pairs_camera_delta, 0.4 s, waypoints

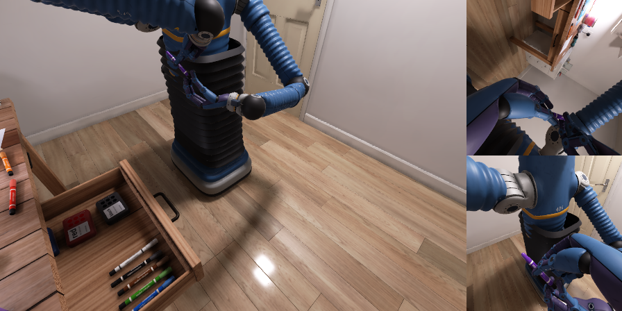R -182 -309 727, -65 42 63, 30 -62 72, 0, tips 16 36 144, 15 55 142, 6 37 67, -9 36 57. L -144 -264 748, -65 -73 -22, 72 -49 -49, 20, tips 15 -24 144, 23 -59 142, 6 -59 142, -10 -60 138. Camera 583, 0 -73 -68

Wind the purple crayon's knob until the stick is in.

R: position x=+0 y=-1 z=+0 thumb thumb_x=+0 thumb_y=+13 thumb_z=-1 index index_x=+2 index_y=-13 index_z=-5 middle middle_x=+0 middle_y=+0 middle_z=-1 ring ring_x=+0 ring_y=-1 ring_z=+0 | L: position x=+0 y=-1 z=+2 rotation rx=+1.1 ry=-0.9 rz=-0.6 grip=-10 thumb thumb_x=+0 thumb_y=-5 thumb_z=+0 index index_x=+0 index_y=+4 index_z=+1 middle middle_x=+0 middle_y=+5 middle_z=+0 ring ring_x=+0 ring_y=+5 ring_z=+0
